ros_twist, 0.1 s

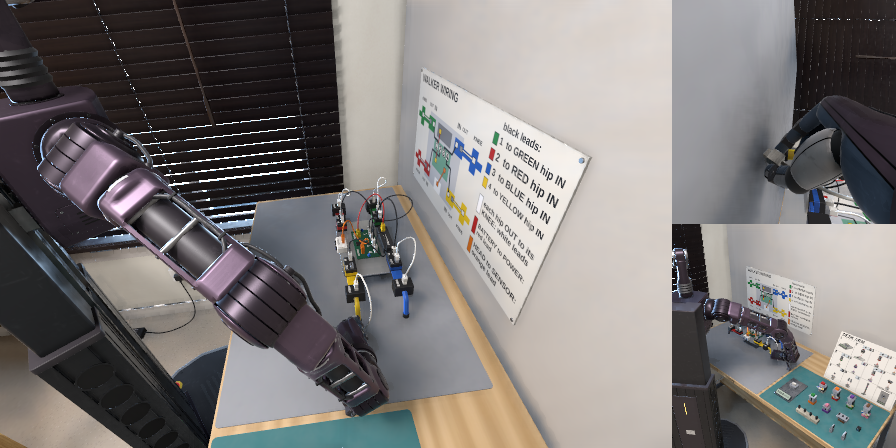R 352 -388 18, 75 20 -63, -10 98 20, 5, tips 13 26 104, 13 51 106, 6 36 62, -9 34 55, -18 33 50. Base. Camera 69 -692 646, 50 63 -60, 74 -67 -8

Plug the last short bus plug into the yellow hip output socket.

twist: {linear: {x: 0.000, y: 0.000, z: 0.000}, angular: {x: 0.00, y: 0.00, z: 0.00}}
gripper: {position: 0.002}
thumb: {thumb_x: 0.000, thumb_y: 0.000, thumb_z: 0.000}
index: {index_x: 0.000, index_y: 0.000, index_z: 0.000}
middle: {middle_x: 0.000, middle_y: 0.000, middle_z: 0.000}
ring: {ring_x: 0.000, ring_y: 0.000, ring_z: 0.000}
little: {little_x: 0.000, little_y: 0.000, little_z: 0.000}
cmd_vel: {linear: {x: 0.000, y: 0.000}, angular: {z: 0.00}}
